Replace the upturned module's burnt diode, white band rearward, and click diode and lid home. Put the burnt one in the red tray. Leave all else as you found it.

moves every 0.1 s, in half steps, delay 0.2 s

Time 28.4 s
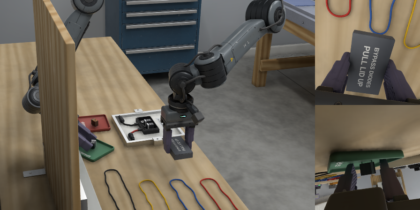C525 R454694596578561489514500599040e446592647 L518678565500600500405500469053e580593616

R503502502507500533500
R504500500507500541500
R501498498506500547500
R499498497505500549500
R499498497506500547500
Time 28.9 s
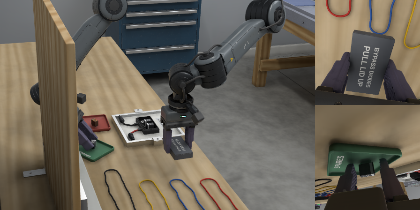C525 R454694597561579492514499599040e466599653 L518678565500600500405500469053e580593616

R499496497506500547500
R502496497506500547500
R505500498504500541500
R504500500504498534500
R502500501503498523500
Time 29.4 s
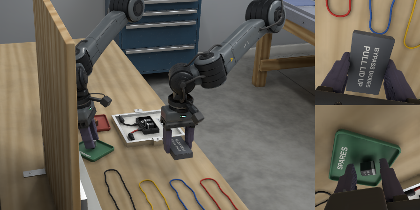C525 R454694596524597497514499599040e475604673 L518678565500600500405500469053e580593616

R503500499500500512500
R502500501500500504500
hold
hold
hold
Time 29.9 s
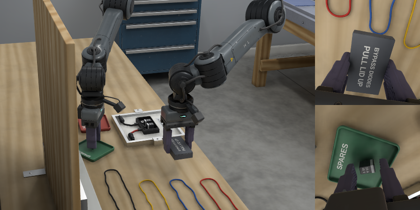C525 R455694597500600500514500599040e469604679 L518678565500600500405500469053e580593616

R498500499
R497500498500500500460
R497498498
hold
hold
hold
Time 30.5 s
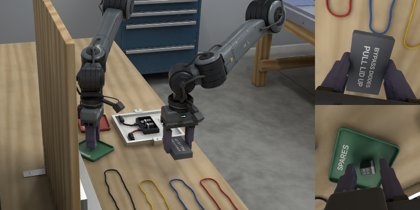C525 R454693596500600500514500599040e468604679 L518678565500600500405500469053e580593616

hold
hold
hold
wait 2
R500492500
R500480500
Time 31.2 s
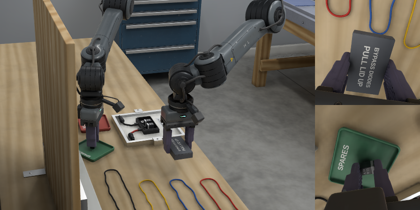C525 R454693596500600500514500599023e468604679 L518678565500600500405500469053e580593616

R500462500
R503450504500498500500
R513458514500482500500
R525474525500464500500
R538488542500442500500
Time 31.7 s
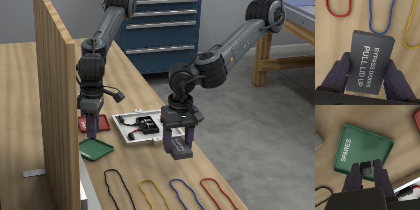C525 R455684597500600500511500599023e471604682 L518678565500600500405500469053e580593616

R552496554500422500500e481494551
R557500562500414500500
R557500562500412500500
R562500562501412498500
R562500562501412498500
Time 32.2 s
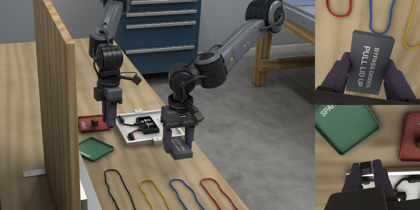C525 R466682609500600500455500589023e467603694 L518678565500600500405500469053e580593616

R559502563500412500500
R557502562500414500500e431482505
R558500560503414499500e432482490
R556500556501418498500e440484480
R545506546501434498500
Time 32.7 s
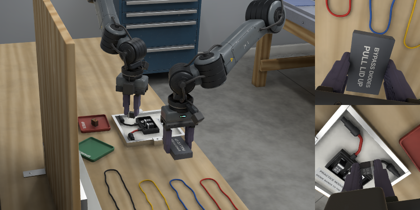C525 R484682628500600500401500516023e451598702 L518678565500600500405500469053e580593616

R533510535500452500500
R520508518500472500500
R506506506500490500500
hold
R500500500500500500500
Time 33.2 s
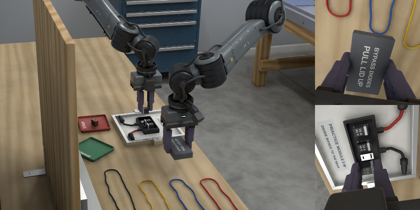C525 R494683638500600500405500468023e439595697 L518678565500600500405500469053e580593616

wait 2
R500504500
R499510502
R499516502
R500520500
R500520500
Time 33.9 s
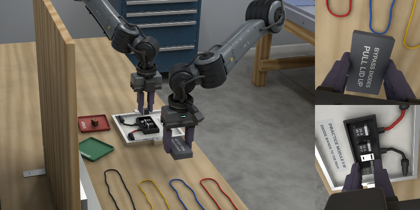C525 R494685638500600500405500468023e438595696 L518678565500600500405500469053e580593616

R500518500
R500512500
R500506500
hold
R500500500500498500500
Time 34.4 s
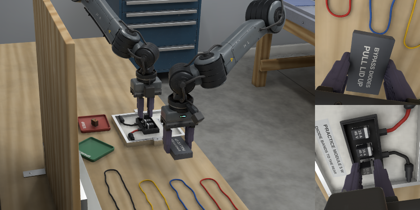C525 R494690638500600500405500468023e438595693 L518678565500600500405500469053e580593616

hold
hold
hold
R500502500
R500506500
R500508500
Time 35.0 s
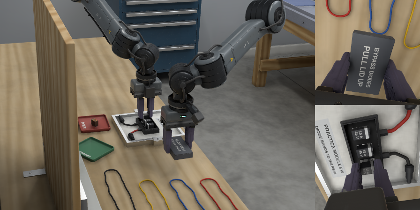C525 R494690638500600500405500467023e437595693 L518678565500600500405500469053e580593616

hold
R500502500
R500502500
hold
hold
R500504500
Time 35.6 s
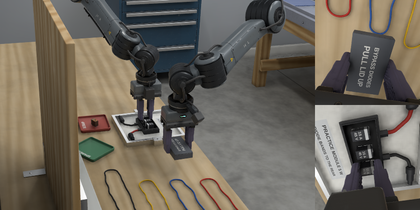C525 R494691638500600500405500467023e438595692 L518678565500600500405500469053e580593616

R500506500
R500512500
R500516500
R500518500
R500520500
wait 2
R499516502
R499514502
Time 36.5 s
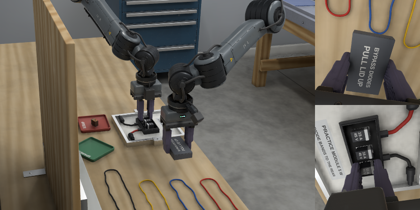C525 R494691638500600500405500467023e438595692 L518678565500600500405500469053e580593616

R499508502
R500502500
R500500500
R500498500
hold
hold
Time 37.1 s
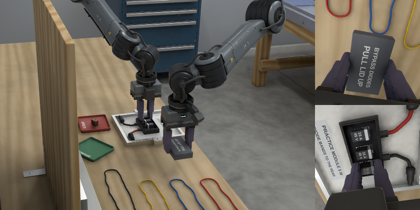C525 R494691638500600500405500467023e438595692 L518678565500600500405500469053e580593616

R500498500500500500510
hold
hold
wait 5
R500490500
R499478502500500500540
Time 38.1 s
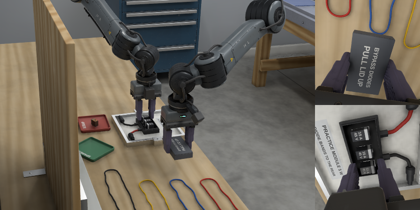C525 R494691638500600500405500467033e438595693 L518678565500600500405500469053e580593616

R498464503500500500540 L499500506
R495454509500500500540 L496502516
R490460531500500500540 L487504541
R481472558500500500540 L476504567
R471480585 L469506593
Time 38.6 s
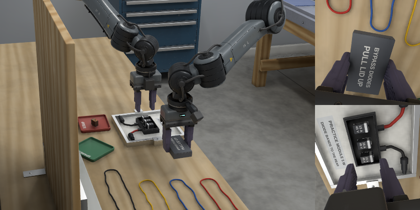C525 R493682640500600500405500468047e438594697 L518679568500600500405500469053e581594617

R465484600 L465508604
R464484606 L464508610
R463484608 L464506610
R465484604 L465506609
R468484594 L463508608
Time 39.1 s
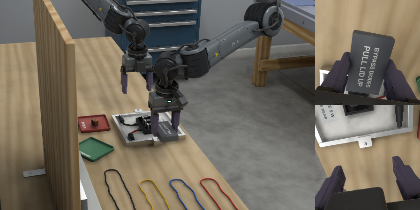C525 R485677665500600500405500467080e420580706 L508680595500600500405500469053e582600630

R475488569 L463508608
R484494541 L465506604
R494498519 L473506586
R499500506 L480508564
L488518539
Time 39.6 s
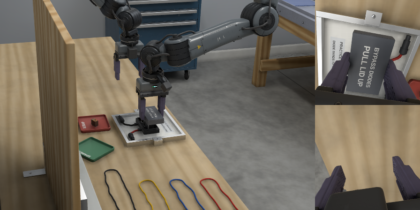C525 R478674685500600500405500467080e409566708 L499682624500600500405500469053e581602640

L495526518
L498528503
L500528500
L498522499
L501516498
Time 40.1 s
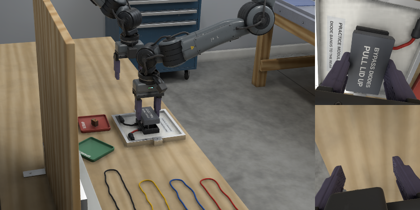C525 R478674685500600500405500467080e409565708 L496688632500600500405500469053e579602641

L500512500
L500510500
L500506500
hold
L500502500
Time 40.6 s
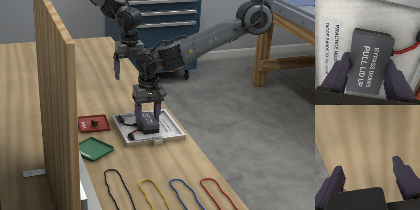C525 R478674685500600500405500467080e409566708 L496692632500600500405500469053e577601639

hold
hold
L500504500
L500508500
L500512500
L500518500
L500520500
L500520500
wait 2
L498518499
L498514499
L498508499
L498502499
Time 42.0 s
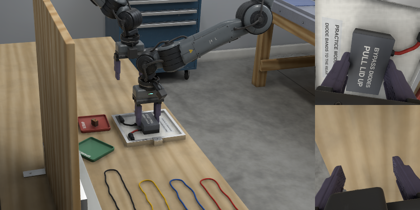C525 R478674685500600500405500467080e409566708 L496693632500600500405500469053e576601639

L498500499
L498498499
hold
hold
L498498499500500500511
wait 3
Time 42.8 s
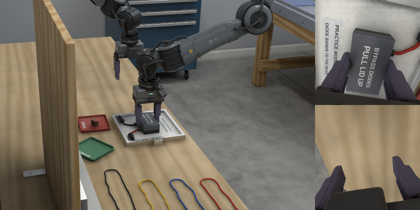C525 R478674685500600500405500467080e409565708 L496693632500600500405500469053e577601639

hold
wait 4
L499490502500500500520e508502511
L499476502
L501452503
L501430498
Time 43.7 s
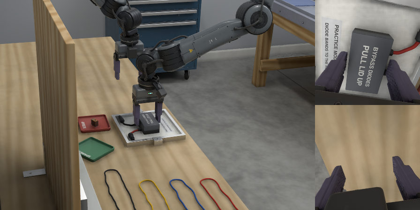C525 R478674685500600500405500467080e409565708 L496691631500600500405500469064e577601640

L501420498
L498420499
L498442499
L500468500
L500488500
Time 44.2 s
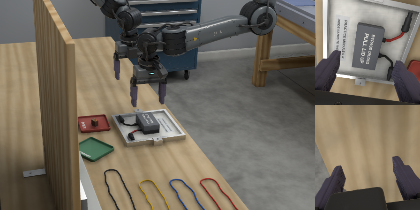C525 R478674685500600500405500467080e409565708 L496673632500600500405500469084e581603647

hold
hold
L500500500
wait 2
L499500502
hold
L499500502
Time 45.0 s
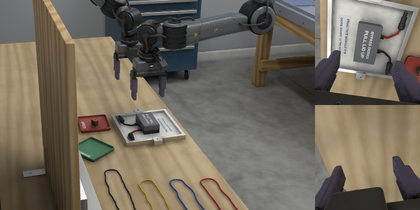C525 R478674685500600500405500467080e409565708 L496669632500600500405500469084e581603649

hold
hold
hold
hold
hold
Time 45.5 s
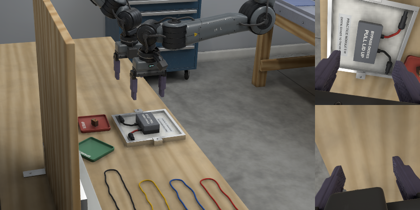C525 R478674685500600500405500467080e409565708 L496669632500600500405500469084e581603649

hold
hold
hold
